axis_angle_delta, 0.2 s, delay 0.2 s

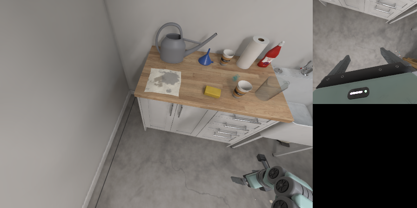R 314 -459 914, 10 -6 -99, 24 -97 8, 110. Base. Head 0 58. Camera 289 0 1664, 53 0 -85, 0 -100 0

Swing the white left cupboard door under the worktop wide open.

position: 1.0 0.0 -0.4; rotation: -0.38 -0.29 0.88 2.6
